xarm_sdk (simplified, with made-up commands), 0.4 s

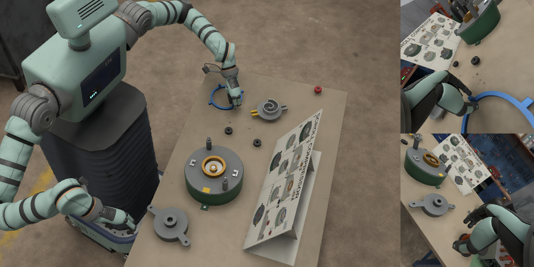R 436 -341 173, 0 0 -100, 90 43 0, 40, tips 13 13 104, 18 66 105, 3 65 105. L 414 323 22, 0 -1 -100, -84 54 -1, 10, tips 13 -24 105, 13 -54 106, 5 -37 63. Base. Camera 980 -699 1367, -35 50 -79, 84 54 -4
right.set_servo_cartesian([435.8, -341.1, 172.5, -180.0, -0.1, 115.2])
right.set_gripper_position(426)
right.move_thumb(13.0, 12.7, 104.3)
right.move_index(18.1, 65.9, 105.0)
right.move_middle(3.0, 65.4, 104.6)
left.set_servo_cartesian([414.2, 323.1, 22.4, -179.7, -0.2, -122.9])
left.set_gripper_position(101)
left.move_thumb(12.6, -23.6, 104.6)
left.move_index(12.8, -54.5, 105.6)
left.move_middle(5.4, -36.9, 62.8)
base.move(0.0, 0.0, 0.0)

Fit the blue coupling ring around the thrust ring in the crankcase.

right.set_servo_cartesian([436.0, -341.0, 172.5, -180.0, -0.1, 115.2])
right.set_gripper_position(424)
right.move_thumb(13.1, 12.2, 104.3)
right.move_index(18.1, 65.4, 105.0)
right.move_middle(3.0, 65.5, 104.5)
left.set_servo_cartesian([416.6, 323.6, 23.3, -179.7, -0.2, -122.9])
left.set_gripper_position(0)
left.move_thumb(12.6, -31.8, 104.5)
left.move_index(13.9, -45.0, 105.6)
left.move_middle(5.3, -36.9, 62.9)
base.move(0.1, 0.0, 0.0)
